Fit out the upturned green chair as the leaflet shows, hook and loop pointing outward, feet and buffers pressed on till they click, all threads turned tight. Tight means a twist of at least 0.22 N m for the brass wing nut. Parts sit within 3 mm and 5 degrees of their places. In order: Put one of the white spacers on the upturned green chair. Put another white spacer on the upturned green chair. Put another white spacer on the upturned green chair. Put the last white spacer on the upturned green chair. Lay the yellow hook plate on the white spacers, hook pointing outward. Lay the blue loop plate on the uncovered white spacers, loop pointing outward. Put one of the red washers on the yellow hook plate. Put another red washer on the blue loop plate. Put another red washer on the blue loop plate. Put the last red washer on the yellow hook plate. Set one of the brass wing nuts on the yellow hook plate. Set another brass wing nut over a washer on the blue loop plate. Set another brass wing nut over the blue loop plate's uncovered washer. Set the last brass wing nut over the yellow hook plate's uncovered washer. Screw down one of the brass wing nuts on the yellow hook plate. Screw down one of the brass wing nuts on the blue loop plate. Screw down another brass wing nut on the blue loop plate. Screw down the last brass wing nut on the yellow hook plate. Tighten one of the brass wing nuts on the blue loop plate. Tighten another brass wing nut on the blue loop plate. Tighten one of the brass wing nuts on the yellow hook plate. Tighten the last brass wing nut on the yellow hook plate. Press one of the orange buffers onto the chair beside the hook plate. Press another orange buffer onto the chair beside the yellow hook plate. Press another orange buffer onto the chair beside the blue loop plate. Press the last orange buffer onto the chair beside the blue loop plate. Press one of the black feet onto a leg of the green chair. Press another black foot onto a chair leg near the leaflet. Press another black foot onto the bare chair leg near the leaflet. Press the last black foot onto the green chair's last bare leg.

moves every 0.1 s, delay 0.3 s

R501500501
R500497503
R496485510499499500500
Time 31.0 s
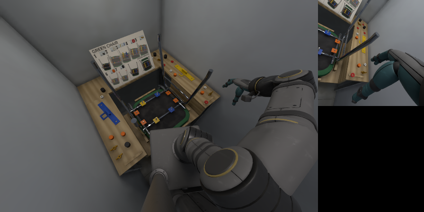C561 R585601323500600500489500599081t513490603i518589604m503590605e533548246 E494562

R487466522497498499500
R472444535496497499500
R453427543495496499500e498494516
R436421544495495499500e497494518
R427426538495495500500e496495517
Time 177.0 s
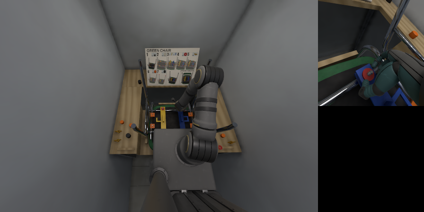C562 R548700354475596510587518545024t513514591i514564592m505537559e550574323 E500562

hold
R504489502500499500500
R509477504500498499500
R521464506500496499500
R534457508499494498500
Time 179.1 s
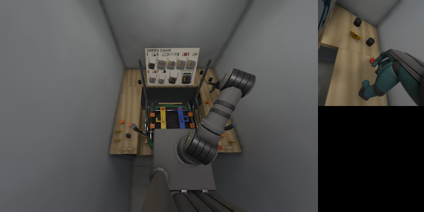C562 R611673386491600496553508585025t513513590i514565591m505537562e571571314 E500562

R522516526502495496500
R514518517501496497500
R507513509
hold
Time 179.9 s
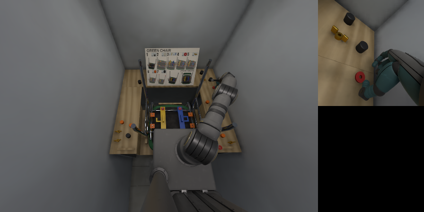C562 R626680401499600496542503590025t513513590i514565591m505537562e577598320 E500562

R499508500501500500500
R499515500501500501500
R500522500
R500523500
R500520500
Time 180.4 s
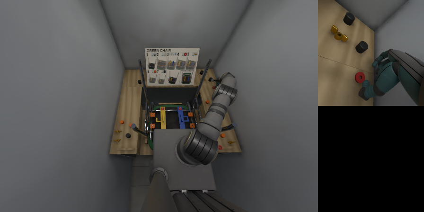C562 R626681402500600497542503590025t513513590i514565591m505537562e577599320 E500562

R500515500t500502500i500497500
R500510500t500504500i500495500
R500506500
Rt501503500i501495500
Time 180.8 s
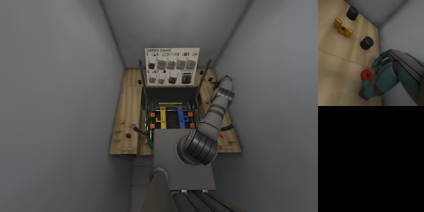C562 R626687402499600497542503591025t513513590i514565591m505537562e578605320 E500562

Rt501502500i501495500
Rt501502500
Rt500503500i500496500
R500501500t500504500i500496501
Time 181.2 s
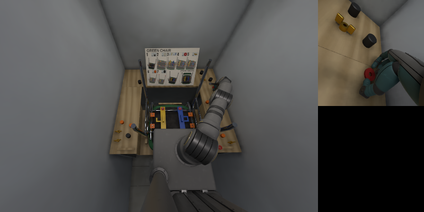C562 R626690402499600498542503590019t513517590i514560591m505537562e578608320 E500562

Rt500504500i500496501
Rt500500499i500499500
Rt500502499i500498499m500500498
Rm500500497
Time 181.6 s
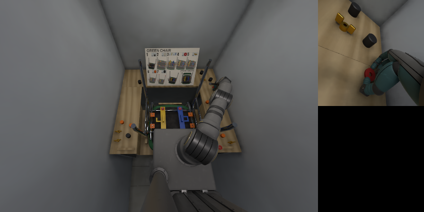C562 R626690402499600498542503590014t514520590i514556591m505537562e578608320 E500562

Rt501504499i501496499
R500498500t500503499m500500497
R500496500m500500497
R500492500
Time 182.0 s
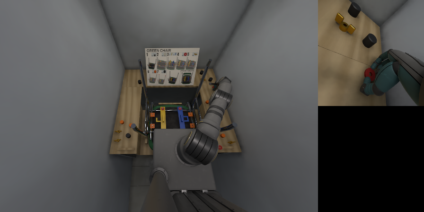C562 R626690402499600498542503591013t514521590i515555591m505537560e578609320 E500562

R500490500
R500491500m500500498
hold
hold
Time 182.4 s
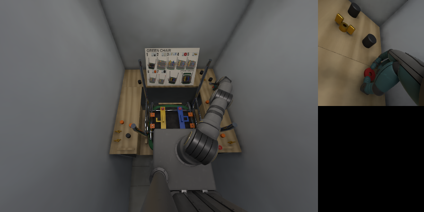C562 R626689402499600498542503591012t514521591i515555591m505537557e578608320 E500562

hold
hold
R499491500
R498482500
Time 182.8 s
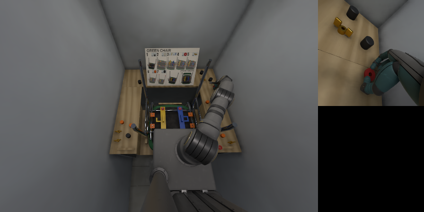C562 R626687402499600498542503591012t514522591i515556592m505537555e578605320 E500562

R495472496
R492467491500499500500
R486465484
R482464480500498500500
R478464480500497500500
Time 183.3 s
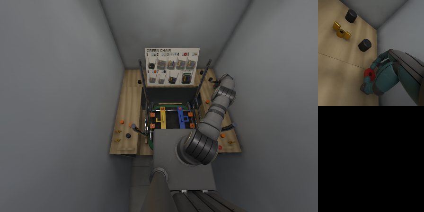C562 R626683402499600498543503590012t514522591i515556592m505537555e578600320 E500562

R477464483500496500500
R479470488499496500500
R484476492499496500500
R490486496
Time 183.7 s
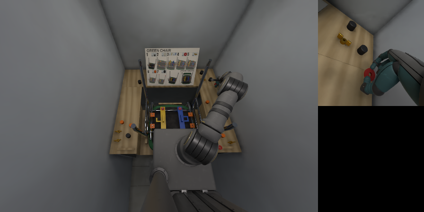C562 R621672396499600498541502591012t514522591i515556592m505537555e577583317 E500562

R495492498
hold
R499499500
hold
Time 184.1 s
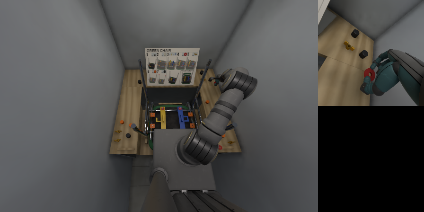C562 R615664393500600498537502593012t514522591i515556592m505537555e574573313 E500562

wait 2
B499500500
B491500500
B477500500
B461500500
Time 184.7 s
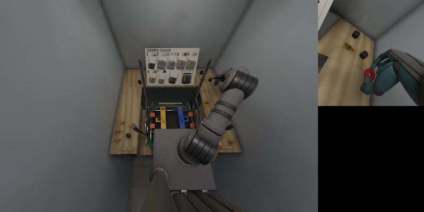C562 R615663393499600498537503593012t514522591i515556592m505537555e574572313 E500562

B450500500
B444501500
B445501500
B452500500
